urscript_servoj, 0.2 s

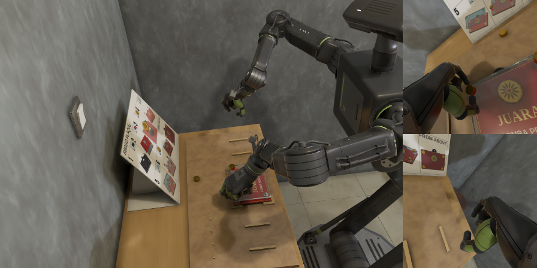R joints 114 55 -125 124 -121 88 -59, 442 -302 129, 1 0 -100, 64 -77 1, 21, tips 17 22 106, 17 72 108, 7 43 74, -10 41 65, -21 39 60. L joints 99 23 -124 110 -133 66 -69, 484 77 43, -1 -1 -100, -99 -11 1, 16, tips 18 -25 107, 17 -68 108, 6 -44 63, -10 -42 56, -22 -41 51. Torso joints 416. Base. Camera 550 970 992, 2 -80 -59, -99 6 -11
servoj([1.9858, 0.9644, -2.1764, 2.1664, -2.1045, 1.5418, -1.0280]) # right
rq_move(200) # right
set_thumb([0.017, 0.022, 0.106]) # right
set_index([0.017, 0.072, 0.108]) # right
set_middle([0.007, 0.043, 0.074]) # right
set_ring([-0.010, 0.041, 0.065]) # right
set_little([-0.021, 0.039, 0.060]) # right
servoj([1.7359, 0.4086, -2.1611, 1.9265, -2.3206, 1.1511, -1.1982]) # left
rq_move(213) # left
set_thumb([0.018, -0.025, 0.107]) # left
set_index([0.017, -0.068, 0.108]) # left
set_middle([0.006, -0.044, 0.063]) # left
set_ring([-0.010, -0.042, 0.056]) # left
set_little([-0.022, -0.041, 0.051]) # left
set_torso([0.416])
set_base([0.000, 0.000, 0.0000])

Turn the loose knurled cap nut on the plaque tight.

set_index([0.016, 0.072, 0.108]) # right
set_middle([0.007, 0.044, 0.073]) # right
set_ring([-0.010, 0.041, 0.066]) # right
servoj([1.6888, 0.3025, -2.0883, 1.8374, -2.1694, 1.4073, -0.9456]) # left
rq_move(210) # left
set_thumb([0.017, -0.024, 0.107]) # left
set_index([0.017, -0.070, 0.107]) # left
set_middle([0.006, -0.042, 0.071]) # left
set_ring([-0.010, -0.041, 0.062]) # left
set_little([-0.022, -0.040, 0.055]) # left
set_base([0.000, 0.000, -0.0002])
